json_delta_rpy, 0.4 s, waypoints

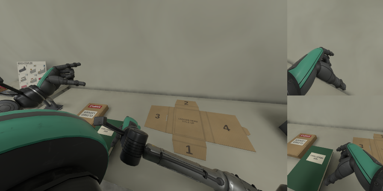R 236 328 121, -25 57 -78, 92 40 -1, 72, tips 15 -12 123, 16 105 124, 6 44 74, -10 40 66, -21 39 60. L 245 517 357, 93 -32 -18, -37 -82 -43, 72, tips 15 12 123, 16 -105 124, 6 -44 74, -10 -40 66, -21 -39 60. Base. Camera 133 58 494, 59 56 -59, 64 -77 -9

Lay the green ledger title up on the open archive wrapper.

{"right": {"position": {"x": -0.1, "y": 0.2, "z": 0.0}, "rotation": {"roll": 0.0, "pitch": 0.0, "yaw": 0.1}, "grip": 0.74, "thumb": {"thumb_x": -0.2, "thumb_y": 0.3, "thumb_z": 0.1}, "index": {"index_x": 0.2, "index_y": 0.2, "index_z": 0.4}, "middle": {"middle_x": 0.0, "middle_y": 0.0, "middle_z": -0.1}, "ring": {"ring_x": -0.1, "ring_y": 0.1, "ring_z": -0.2}, "little": {"little_x": -0.5, "little_y": 0.2, "little_z": 0.6}}, "left": {"position": {"x": -50.3, "y": 12.3, "z": -109.6}, "rotation": {"roll": 2.4, "pitch": 21.8, "yaw": -12.4}, "thumb": {"thumb_x": -0.1, "thumb_y": -0.3, "thumb_z": 0.1}, "index": {"index_x": 0.1, "index_y": -0.2, "index_z": 0.4}, "middle": {"middle_x": 0.0, "middle_y": 0.0, "middle_z": -0.1}, "ring": {"ring_x": 0.0, "ring_y": -0.1, "ring_z": -0.2}, "little": {"little_x": -0.6, "little_y": -0.2, "little_z": 0.6}}, "base": {"forward": 0.0, "left": 0.1, "turn_left": 0.0}}
